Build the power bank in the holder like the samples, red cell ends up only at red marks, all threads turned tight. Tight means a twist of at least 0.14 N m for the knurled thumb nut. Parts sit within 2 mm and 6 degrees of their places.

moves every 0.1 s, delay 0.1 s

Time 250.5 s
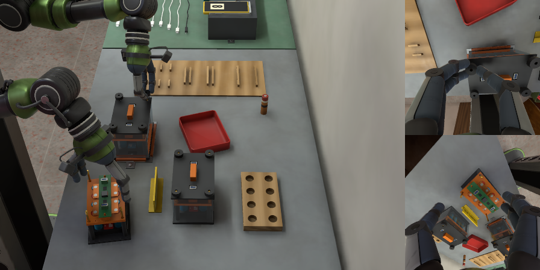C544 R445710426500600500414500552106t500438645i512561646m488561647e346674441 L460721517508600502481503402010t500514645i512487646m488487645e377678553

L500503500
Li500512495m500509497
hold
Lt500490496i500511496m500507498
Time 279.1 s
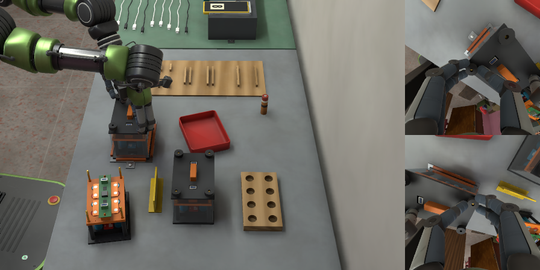C544 R460723488500600500543500410011t500484645i512513646m488512646e382654483 L442724517500600500557501418013t500516645i512486647m488485647e362676582

R500497501500572500500t500517492i500486494m500487494 L497499500499571500500t500482492i500514494m500513495
R500497500501577499500t500519491i500484493m500485494 L497498500499576500500t500486494i500511496m500509497
R500497500501579499500 L498498500498579501500t500483492i500512495m500511496
R500497500501579498500i500485494 L498498501498579501500t500481491i500514494m500513495
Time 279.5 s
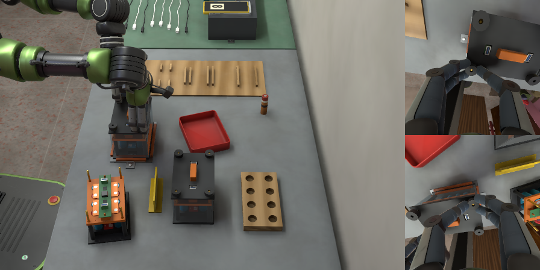C544 R460724488499600498478498403010t500485644i512512646m488512645e370664484 L442724517500600502495502400009t500514645i512488646m488487646e369673580

R500497500501577498500t500515494i500489496m500489496 L498498501498578501500t500485493i500512495m500511495
R500497500501567498500t500505499i500496499m500496499 L498498501499567501500t500495499i500504499m500504499
R500497500501550497500t500499500i500501500m500501500 L497498501499550502500t500501500i500499500m500499500
R500497501500511498500t500498500i500502500m500502500 L498498500500511502500t500502500i500498500m500498500
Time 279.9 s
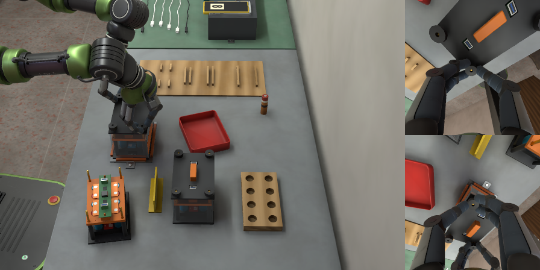C544 R460724487498600499418498443010t500485644i512512646m488512646e359671488 L442724517501600501430501429009t500514644i512488646m488487646e380667574

R499498501500472499500t500497499i500503499m500503499 L499498500500473501500t500503500i500497500m500497500
R499498501500443500500t500497499i500503499m500503499 L499499500500444500500t500504500i500496500m500496500
R499498502500429499500 L499499500500430500500t500506500i500494500m500495500
R499498502501423499500m500502500 L499499501499424500500t500504500i500494500
